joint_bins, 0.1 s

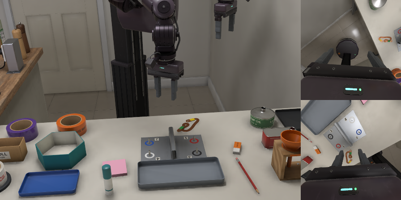R joints -24 134 -6 101 -46 32 25, 435 -473 188, -1 0 -100, -99 -13 1, 46. L joints 119 6 -99 89 -84 29 173, 442 -41 292, 0 0 -100, 0 -100 0, 110. Torso joints 791. Camera 1049 -1385 723, -53 72 -45, 81 58 -5

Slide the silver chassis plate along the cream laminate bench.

119 128 132 118 129 131 98 106 128 128 128 128 128 128 128 255 128
